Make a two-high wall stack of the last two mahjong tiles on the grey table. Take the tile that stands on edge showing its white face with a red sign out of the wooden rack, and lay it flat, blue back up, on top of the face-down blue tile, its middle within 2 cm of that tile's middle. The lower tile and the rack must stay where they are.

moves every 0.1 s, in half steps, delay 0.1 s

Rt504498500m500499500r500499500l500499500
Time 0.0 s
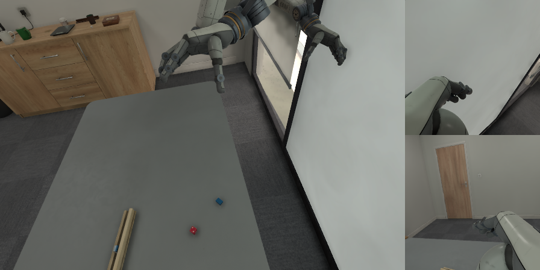C546 R486560340474560424407463503096t515488623i521606624m504606625r487607622l472604602e490577424 L599610431471563428408501538096t515512623i521394624m504394625r487393622l472396602e569572539

Rt515487495m500486501r500491501l500491505
Rt515481491m500485501r499485503l497487506
Rt514483491m499487502r496485502l496487506
Rt514490492m499485499r496485501l497487505
Rt514493493m500485498r498485500l498486503
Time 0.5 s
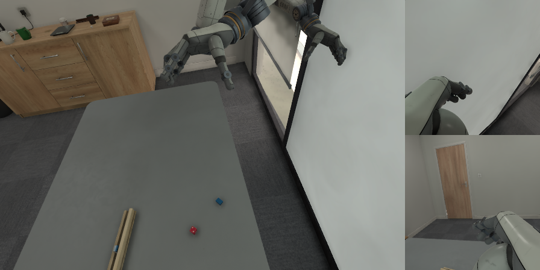C546 R486560340474560424407463503096t532473617i521606624m503591627r485591624l469589610e490577424 L599610431471563428408501538096t515512623i521394624m504394625r487393622l472396602e569572539

Rt513495494m501485498r501485499l499486503
Rt512499496m501486497r502486498l500486502
Rt513500495m501486496r502486497l503487500
Rt515500494m501487495r502486497l504488500
Rt513500494m500487494r502487496l505488499
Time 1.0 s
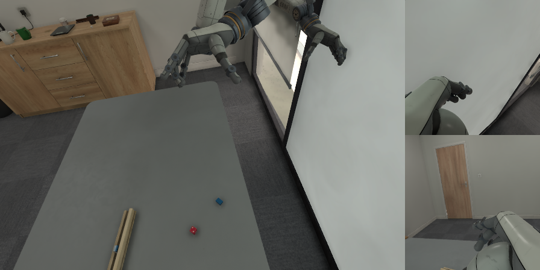C546 R486560340474560424407463503096t554468608i521606624m504567622r486568622l470567613e490577424 L599610431471563428408501538096t515512623i521394624m504394625r487393622l472396602e569572539

Rt510501495m500488494r502487495l505488498
Rt513501493m500488493r502487494l505488497
Rt511501494m501489492r501488494l505488497
R491504493504498500500t508501495m500490492r501488493l504489496
R476508483508494501500t511501491m500490491r501489492l504489495
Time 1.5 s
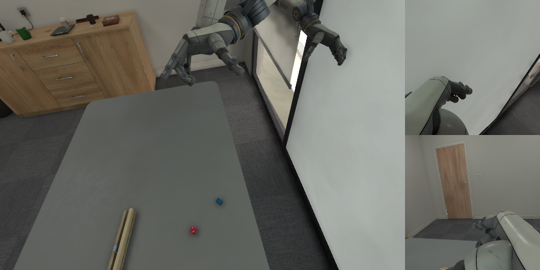C546 R486560340474560425407463502089t574472600i521606624m505548611r488548613l477549610e490577424 L599610431471563428408501538096t515512623i521394624m504394625r487393622l472396602e569572539

R460514469512490502500t511501492m499491491r502490492
R444518459519486504500t507501495m499492491r502490491l503495496
R433522450525482503500t507501494m501492490r501491491l503496497e452472490
R429524444525480503500t509499489m501493490r501492490l503497497e448466484
R424526441527480505500t510502489m501494490r501492490l503497497e449464478
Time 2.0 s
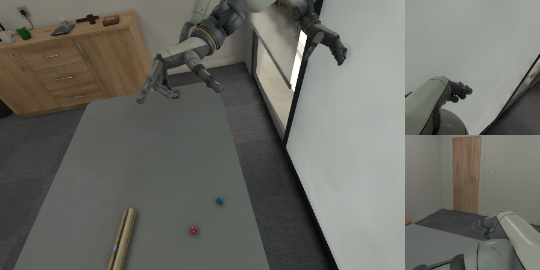C546 R471566328483573434409462482079t589475588i521606624m505533595r491531599l480536603e479571422 L599610431471563428408501538096t515512623i521394624m504394625r487393622l472396602e569571539

R422526441527480505500t510503490m500495489r501493490e454464473
R422524441527480505500t508504491m500496491r501494489l503498497e458460469
R424526443527480505500t507503492m500498493e461456465
R424526441527478505500t508504490m500500495r500498493l502498497e465452458
R424526441527478505500t507504492m500501496r500500495l502498497e470448451
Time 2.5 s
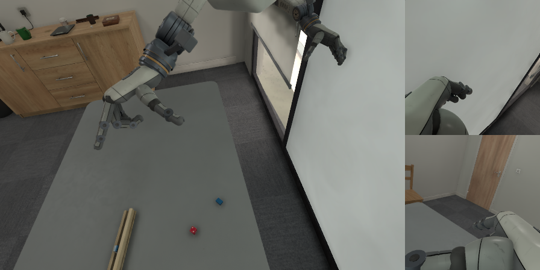C546 R453573314490586451416466458072t601480575i521606624m505528582r492523585l481534599e470562415 L599610431471563428408501538096t515512623i521394624m504394625r487393622l472396602e569572539

R424526441525480505500t507504491m500502496r500500495e477444442
R424528441525480507500t507505488m500502496r500501496l502499497e484438434
R431524444525482505500t507504486m500502496r500501496l503499497
R439522451521484505500t506503487m500502496r500501496l503499497
R453516464515488504500t505504489m500502496r500501496l503499496
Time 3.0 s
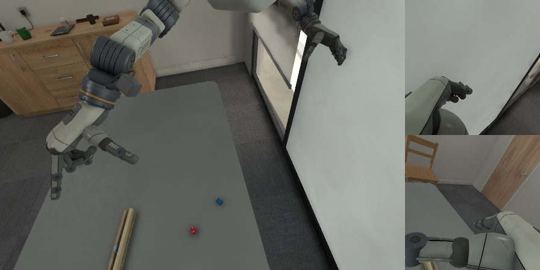C546 R434580299494596471427476436065t614488558i521606624m505530576r492524578l482531595e465546398 L599610431471563428408501538096t515512623i521394624m504394625r487393622l472396602e569572539

R467510476511492505500t505505487m500502497r500501496l502499496
R480506486506494503500t504503486m500502497r500502496l502499496
Rt503503485m500503497r499502497l502498496
Rt502503485m500503497r499502497l502498496
Rm500503497r499502497l502499496
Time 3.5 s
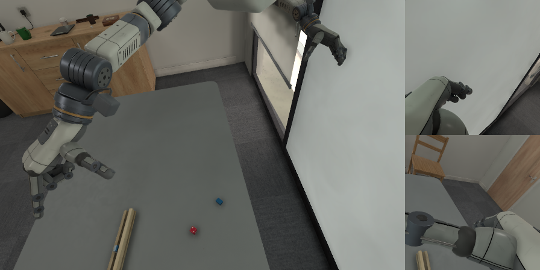C546 R428582294494597477432479430056t621499540i521606624m505534570r492527571l482529590e468538387 L599610431471563428408501538096t515512623i521394624m504394625r487393622l472396602e569572539

Rt501502494m500503497r500502497l502499496
R500502500m500503497r500502497l503499496 L500502500
R500510500m500503497r500503497l502499496e500506498 L500510500e500510500
R500520500m500503497r499503497l502499496e500518498 L500520500e500520500
R500528500r499503497l502500496e500530498 L500528500e500532500
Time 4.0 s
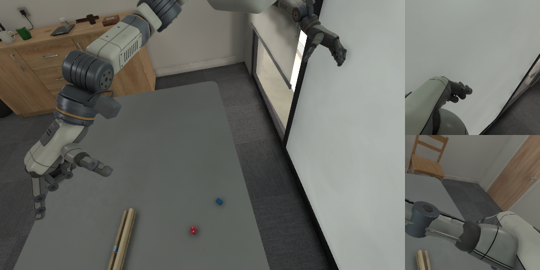C546 R428584294494597478432479430056t622501532i521606624m505539565r491530565l483527585e468538387 L599612431471563428408501538096t515512623i521394624m504394625r487393622l472396602e569572539

R500536500r499503497l502500496e500538500 L500536500e500538500
R500544500r500503497l501500496e502540498 L500544500e500542500
R500552500r500503498l501500496e504542498 L500552500e500542498
R500548500r500503498l501500496e502542498 L500548500e500542498
R500540500r499503498l501500496e500540498 L500540500e500540500
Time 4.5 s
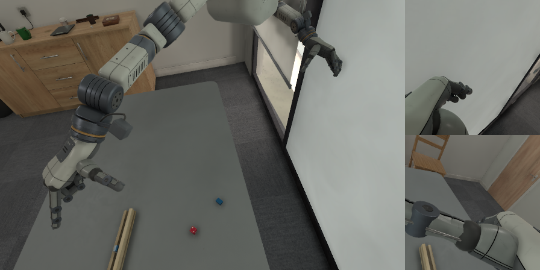C546 R428595294494597477432479430057t622501532i521606624m505541564r491535560l483527579e469549387 L599624431471563428408501538096t515512623i521394624m504394625r487393622l472396602e569582539

R500538500l501500496e500538498 L500538500e500540500
R500540500l501500496e502540498 L500542500e500540500
R500540500l501500496e500540498 L500540500e500540500
R500538500l501501496e500538500 L500536500e500540500
R500538500e500538500 L500538500e500540500
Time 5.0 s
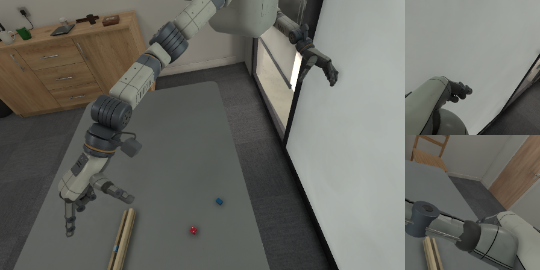C546 R428606294494597477432479430057t622501532i521606624m505541564r490538558l483527574e469559387 L599635431471563428408501538096t515512623i521394624m504394625r487393622l472396602e569593539

R500538500l501501497e500538500 L500540500e500540500
R500540500l500501497e500540500 L500540500e500540500
R500538500l500501497e500540500 L500536500e500540500
R500540500l500501497e500540500 L500540500e500540500
R500540500l501501496e500540500 L500540500e500540500
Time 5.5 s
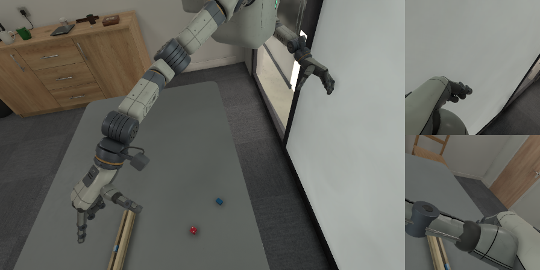C546 R428617294494597477432479430057t622501532i521606624m505541564r490538558l482528569e469570387 L599645431471563428408501538096t515512623i521394624m504394625r487393622l472396602e569604539

R500540500e500540498 L500540500e500540500
R500538500l501501497e500540500 L500538500e500540500
R500540500l500502497e500540500 L500540500e500540500
R500540500e500540500 L500540500e500540500
R500540500l500502497e500540500 L500540500e500540500
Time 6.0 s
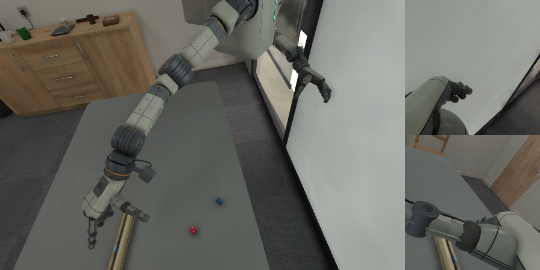C546 R428628294494597477432479430057t622501532i521606624m505541564r490538558l482530564e469581387 L599656431471563428408501538096t515512623i521394624m504394625r487393622l472396602e569615539

R500538500l500502497e500538500 L500538500e500540500
R500538500l500502497e500538500 L500538500e500540500
R500538500l500502497e500540500 L500540500e500540500
R500540500l500502497e500540500 L500540500e500540500
R500538500l500502497e500538500 L500538500e500540500
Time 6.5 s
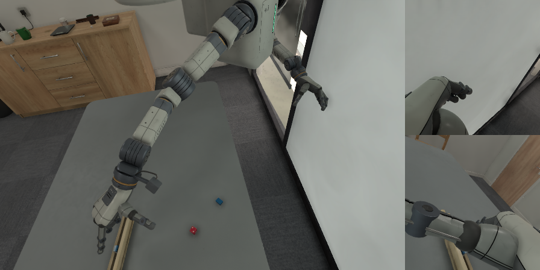C546 R428638294494597477432479430057t622501532i521606624m505541564r490538558l481533560e469592387 L599667431471563428408501538096t515512623i521394624m504394625r487393622l472396602e569626539

R500532500l500502497e498538500 L500532500e500540502
R500520500l500502497e498530500 L500520500e500532504
R500512500l500502498e498516500 L500510500e500516502
R500504500l500502498
Rl500502498
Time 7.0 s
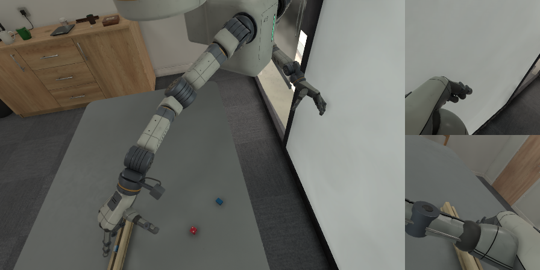C546 R428645294494597477432479430057t622501532i521606624m505541564r490538558l480536556e468600387 L599673431471563428408501538096t515512623i521394624m504394625r487393622l472396602e569634539

hold
hold
R504512500
R508522499
R508530499
R506532497
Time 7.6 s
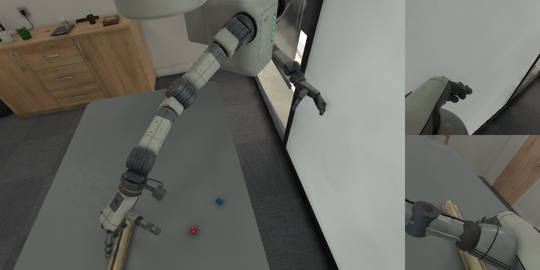C546 R429647294494597477432479430057t622501532i521606624m505541564r490538558l479538554e469602387 L599673431471563428408501538096t515512623i521394624m504394625r487393622l472396602e569634539

R502528498
R502520500
hold
hold
R500500500
